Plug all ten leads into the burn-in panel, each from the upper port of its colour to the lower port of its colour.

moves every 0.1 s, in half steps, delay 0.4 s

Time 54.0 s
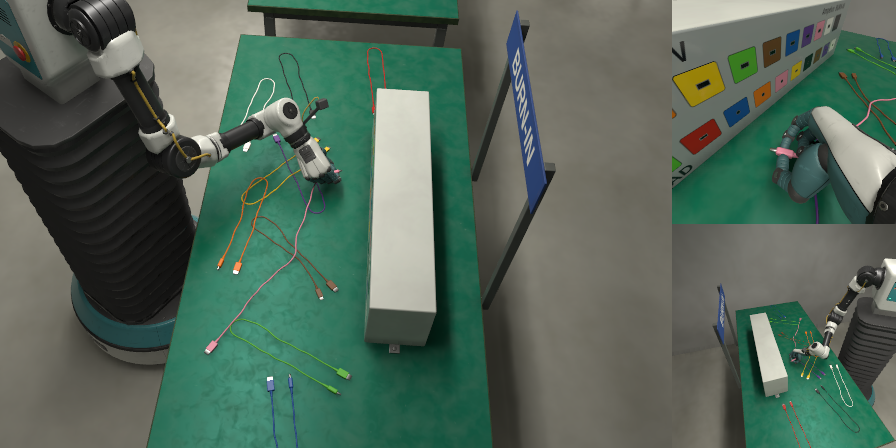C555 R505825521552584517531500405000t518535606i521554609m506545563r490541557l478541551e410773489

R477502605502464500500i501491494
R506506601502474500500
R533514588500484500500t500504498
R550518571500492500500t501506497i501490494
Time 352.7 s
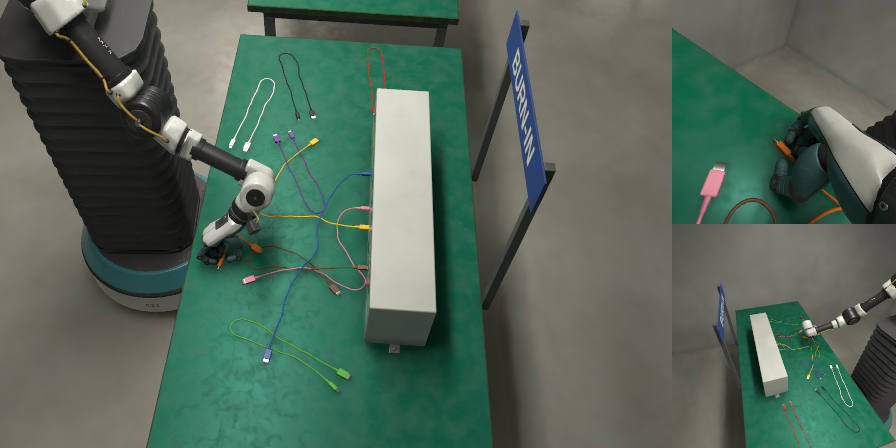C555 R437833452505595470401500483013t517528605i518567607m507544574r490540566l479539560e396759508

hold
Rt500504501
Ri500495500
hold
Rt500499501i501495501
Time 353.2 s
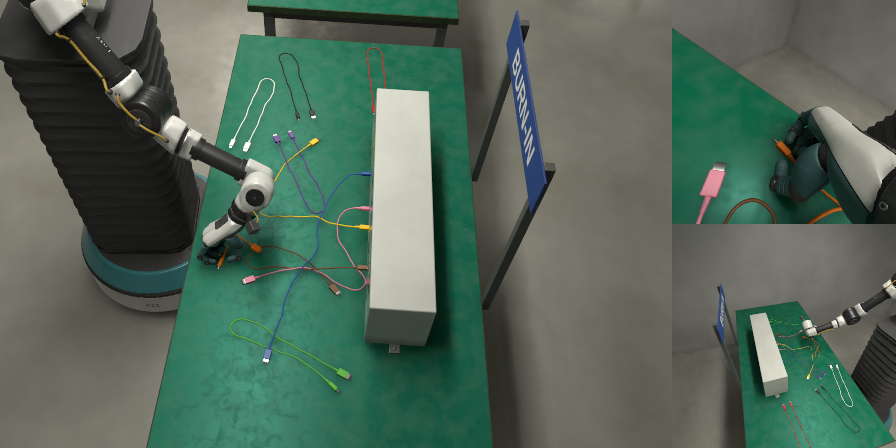C555 R437833452505595470401500483012t517528606i518566607m507544574r490540566l479539560e396759508

Rt500497501i501496501
Ri501496501
Ri500495501
hold
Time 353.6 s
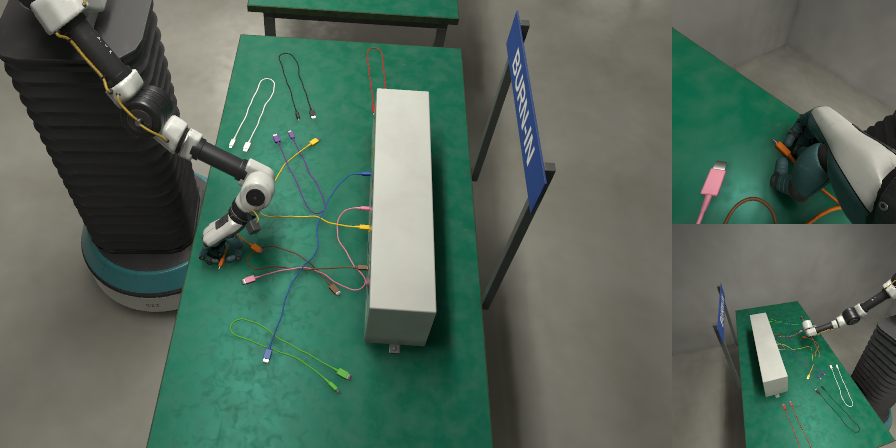C555 R437833452505595470401500483007t518530606i518561607m507544574r490540566l479539560e396759508

Ri500495500
Rt500500501i500499500
Rt501511497i502491495m500500498r500500498l500500498
Rt502521491i504483487m500500497r500500497
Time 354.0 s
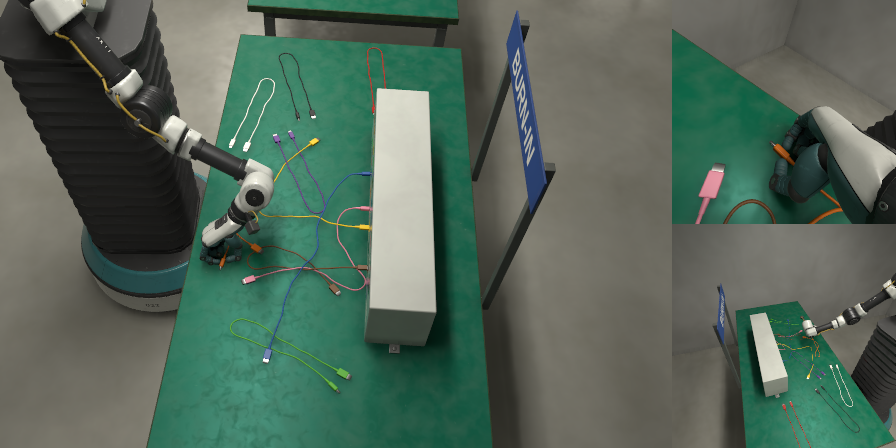C555 R436833452505595470401500483007t518528606i519556608m507544574r490540566l479539560e396759508

Rt503527486i505478482m500500497l501500497
R493506502i504478481m500500497r500500497l501501497
R492500503t504526484i506475479m500500497r500500497
R492488503t504525483m500500497r500500497l501500498
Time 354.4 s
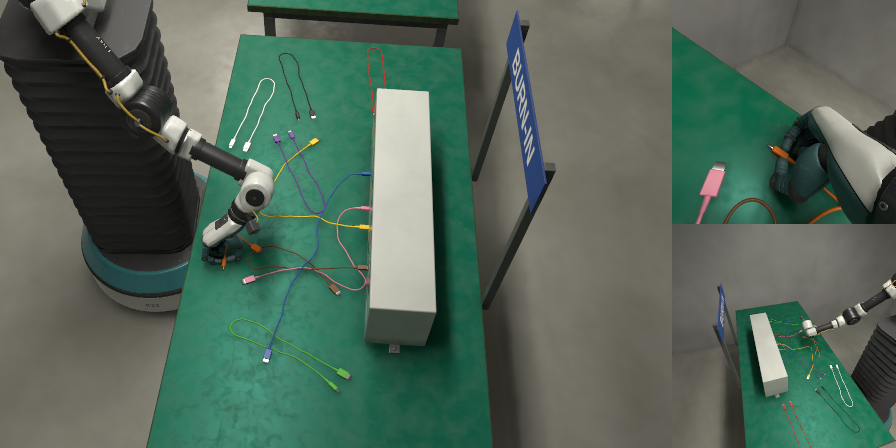C555 R437833452505595470401500483002t518531605i520552607m507544573r490540565l478539559e396759508

R492472503i506474477m500500497r500500497l500500498
R494456503500496500500t502523483i506475478m500500497l500500498
R488456508500488500500t501519486i505478482m500500497r500501497l500500498
R478468512500476500500t500515489i504481486m500500497l500501498
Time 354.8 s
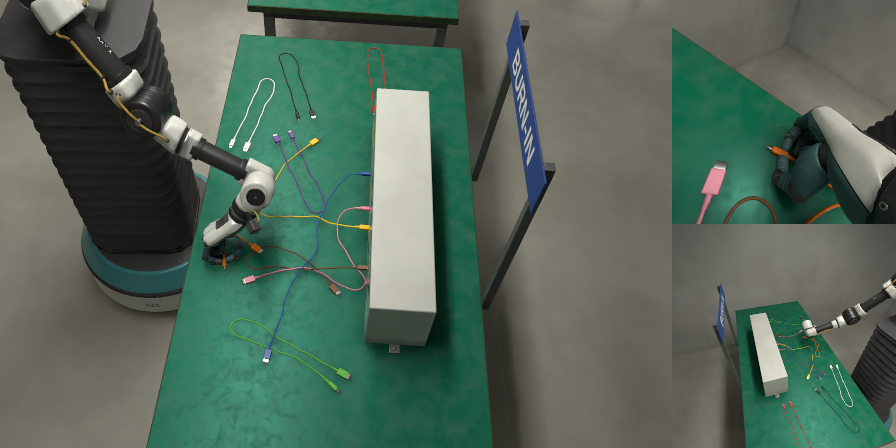C555 R437833452505595470401500483000t518534607i519554609m507544569r490540562l479540556e396759508

R471480514500468500500i504482486m500500497r500501497l500501498
R470484515500466500500t501517488i505479484l500501498
R470486515500466500500t501520485i505477481m500501498r500501498
R472488515501466501500t502522483i506476478l500501499
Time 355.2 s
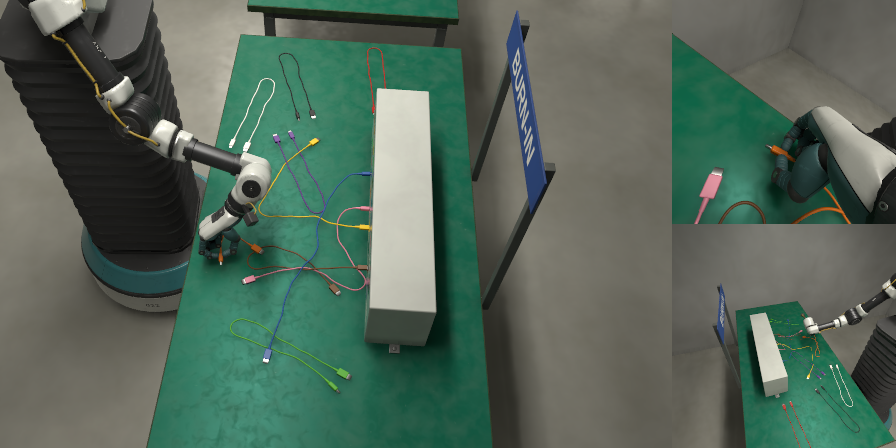C555 R435826453506596471402500478000t519534607i519554609m507544566r490541559l479540553e388763507

R475488512501470501500t502524481i507474476r499502500
R482490511500478500500t501523483i506475478r499502500
R488494508500486500500t501519486i505478482m500501499r499501499l500500499
Rt500515489i504481485m500501498r500501498l500501498
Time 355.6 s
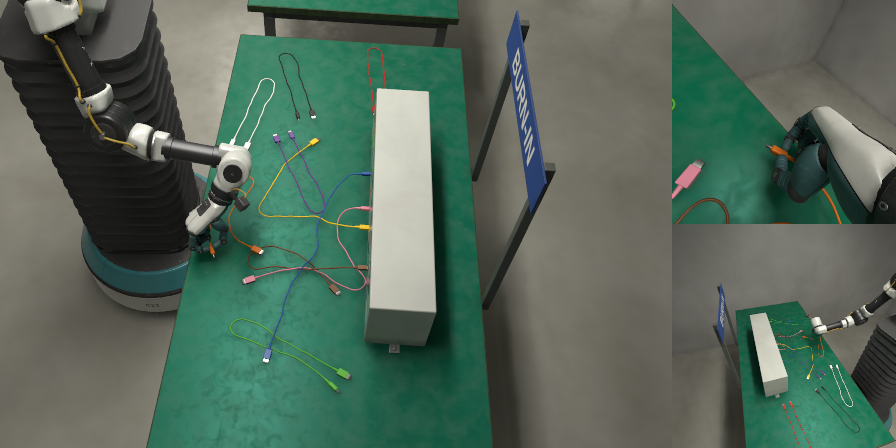C555 R430823456513596474411500455000t519534607i519554609m507544563r490541556l478541551e373769506

Rt499510492i503485489l500501499
Rm499500500r500501500
Rm500500501l501499501
hold
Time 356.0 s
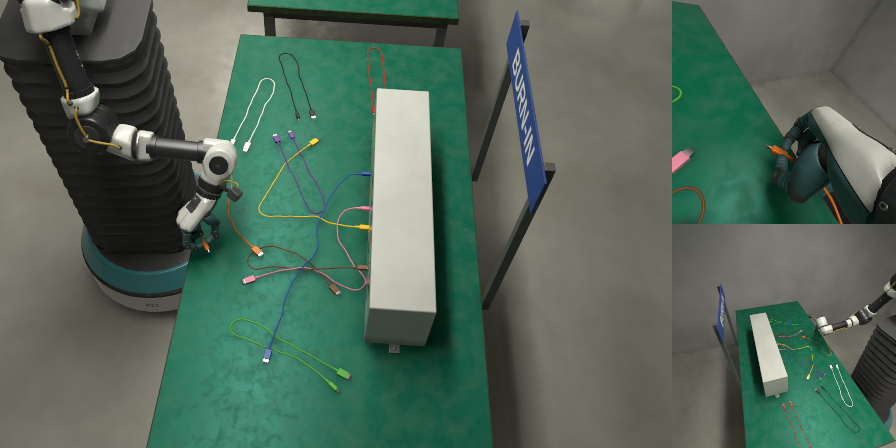C555 R426822457516596476418500443001t519534607i519554609m507545562r490543555l478542550e363771505

B500499505
B499496515
B499492528
B499489540
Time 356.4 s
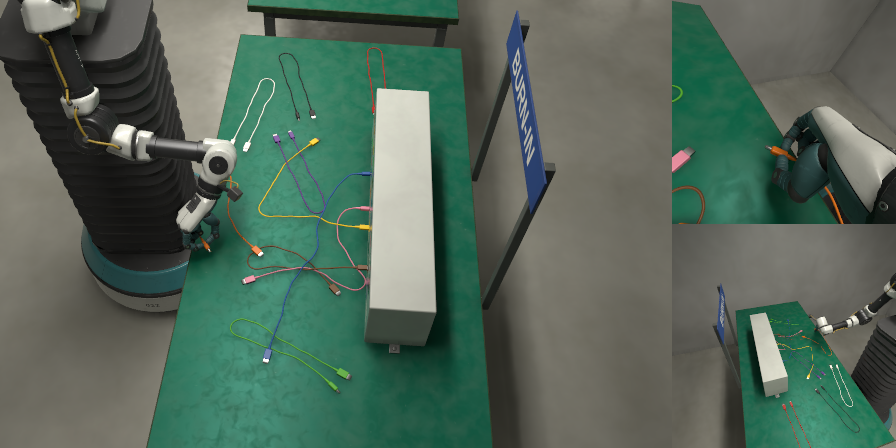C555 R426822457516596476418500443001t518534607i519554609m506546561r490544555l478542550e363771505

B499486551
B499483561
B499481568
B499480573
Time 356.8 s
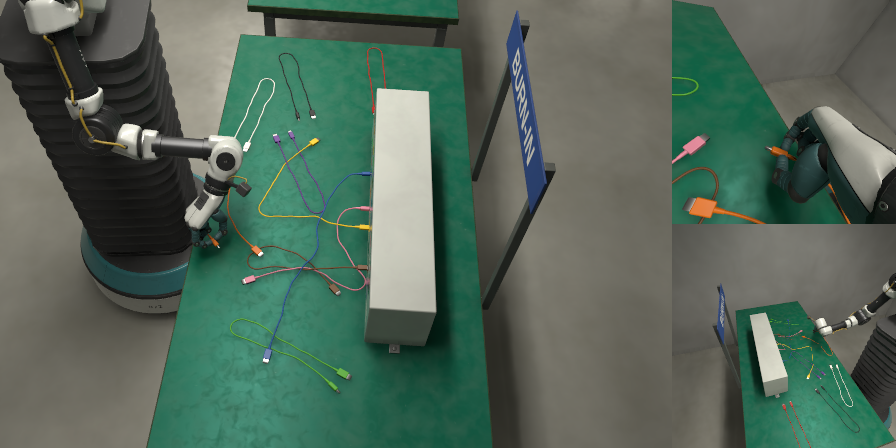C555 R433822460518596477421500438001t518534607i519554609m507546562r490544555l478542550e366771504

B499479577
B499479577
B499479575
B499480572
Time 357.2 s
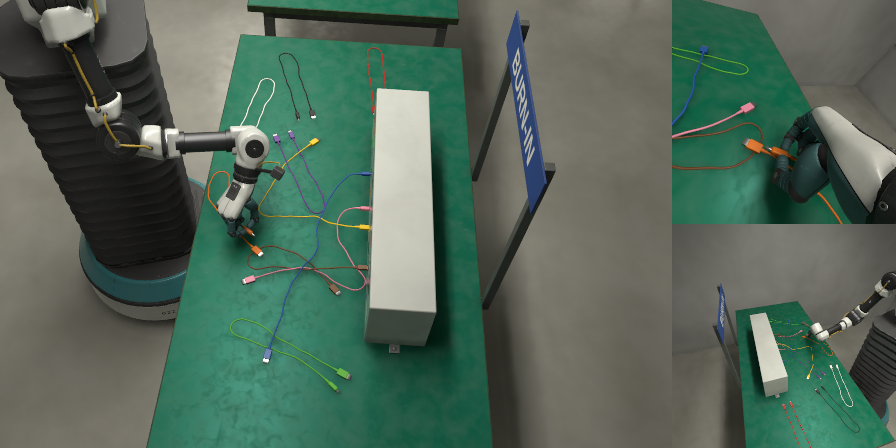C555 R454822470521596481434500425001t518534607i519554609m507546562r490544555l478542550e379771501

B499482566
B499484558
R499496502 B499487548
B499490537
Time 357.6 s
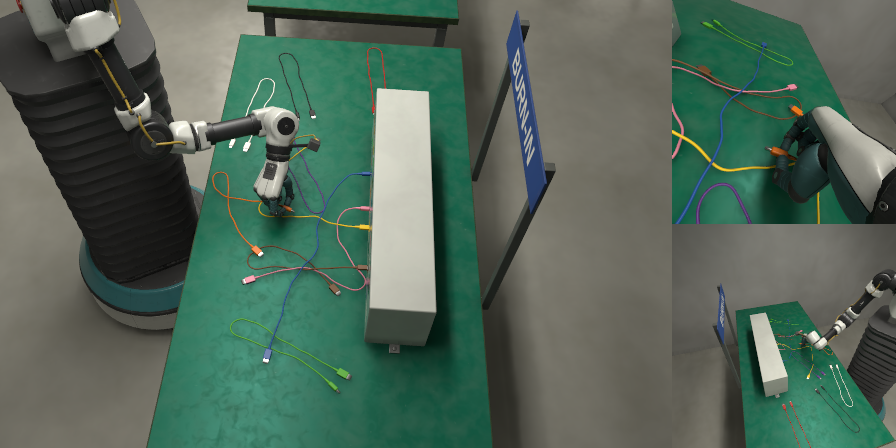C555 R476822488525596486453500412001t518534607i519554609m507546562r490544555l478542550e396771502

B499493525
B500496512
hold
hold
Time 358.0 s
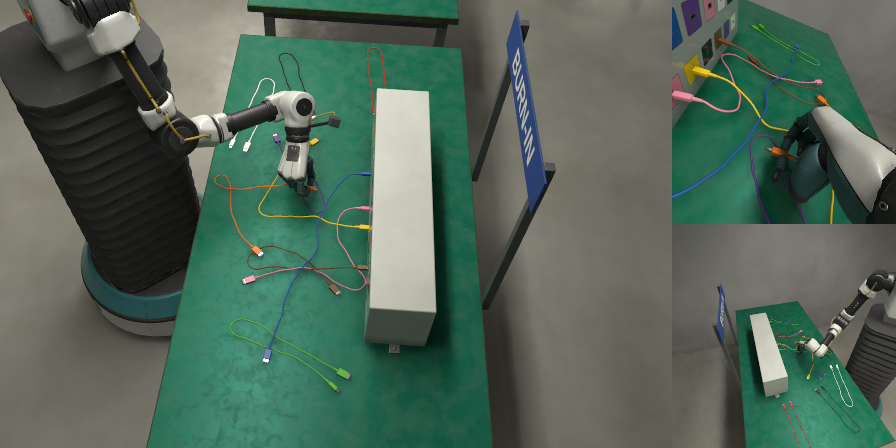C555 R490822504527596491468500405001t518534607i519554609m507546562r490544555l478542550e409771504

R519496495500492500500 B500500500
R542496485500484500500
R567496478500476500500
R577498474500472500500
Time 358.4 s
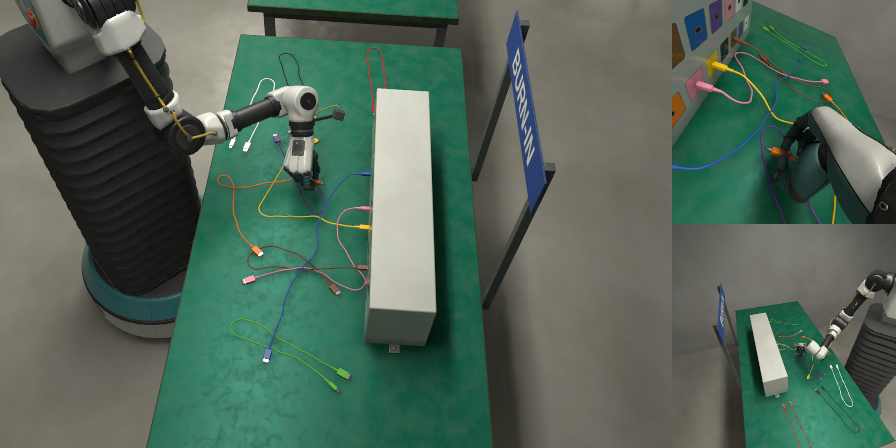C555 R492822508527596492471500404001t518534607i519554609m507546562r490544555l478542550e412771505

R568498480500474500500t501511492i503484488m500499501r500499500
R549496487500482500500t501514491i504481486l500500501
R523496494500490500500t501517488i504479483
Rt501517489
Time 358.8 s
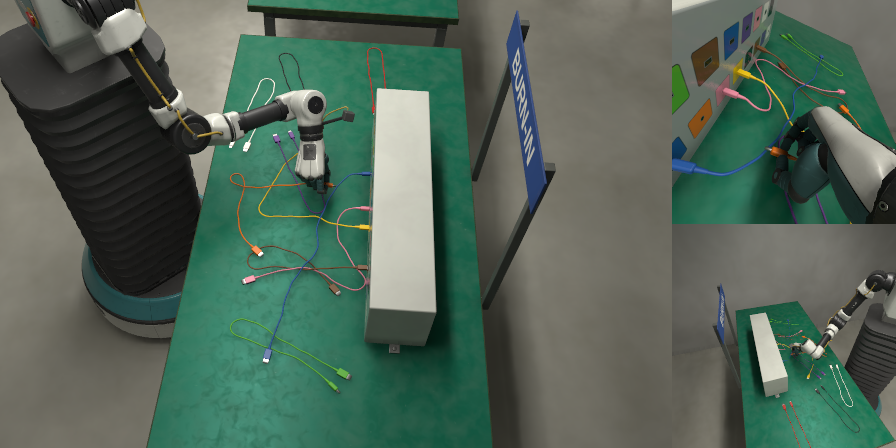C555 R502822505528596495483500401001t518534607i519554609m507546562r490544555l478542550e416769504

Rt501512492i504483488m500501499r500501499l500500499
Rt501510493i503485489
Rl501500500
Rt500510493r500500501
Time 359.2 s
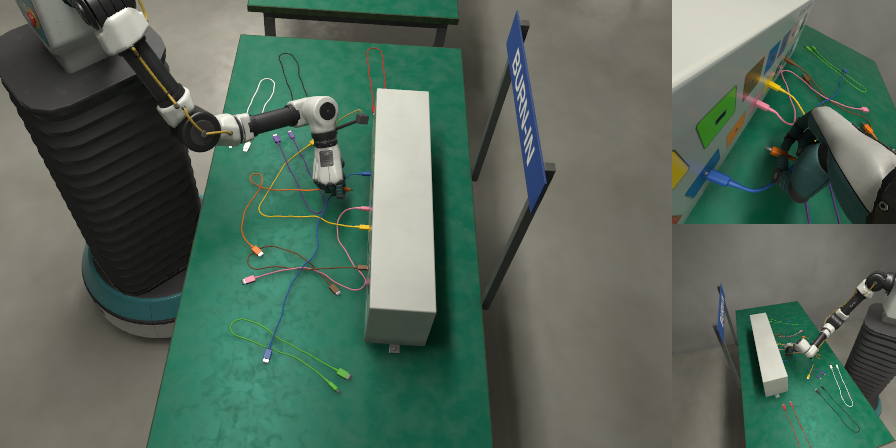C555 R511822502528596498495500400001t518534607i519554609m507545563r490543556l478542551e422767504

R500496502502500498500
R510496500501502494500
R522496497500502490500
R530498497500504490500
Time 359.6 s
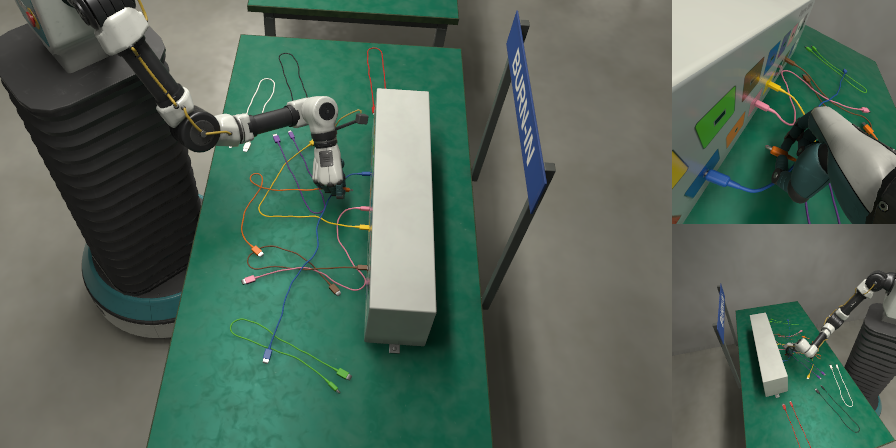C555 R511822502528596498495500400001t518534607i519554609m507546562r490544555l478542550e422767504

R532498497500504488500
R532496499500504488500
R528496498500502488500
R522496499501502492500
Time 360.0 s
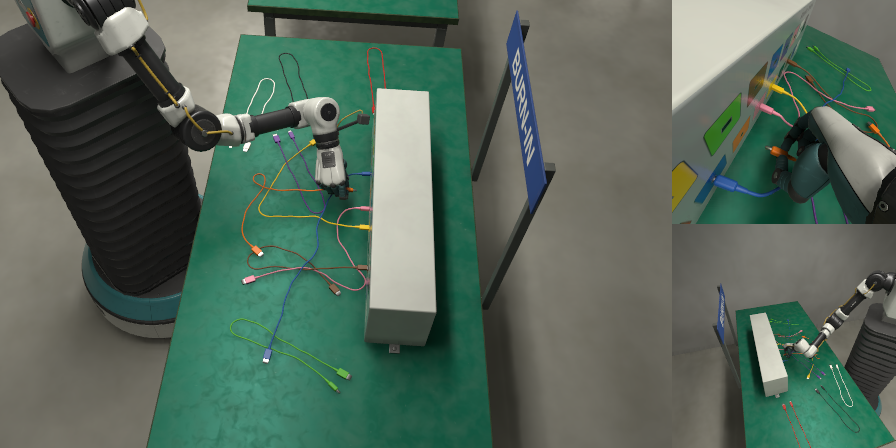C555 R514822501532595498494500400001t518534607i519554609m507546562r490544556l478542551e423766504

R514496498499502494500
R508496501
R506496501
hold
